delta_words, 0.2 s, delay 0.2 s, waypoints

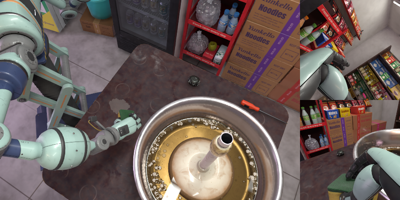R -102 919 391, -12 79 60, 97 -4 25, 35, tips 16 20 125, 21 68 125, 4 74 127, -12 80 121. L -72 690 935, 60 -6 -80, -80 4 -60, 96, tips 15 12 123, 21 -106 124, 4 -106 125, -13 -107 122. Camera 1151, 0 89 46, 100 1 0

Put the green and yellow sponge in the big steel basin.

R right 72 up 27 near 60 tipnear 6 cw 5 tipleft 4 close 14t499506499i500499500m500492498r500500500 L right 0 tipaway 0
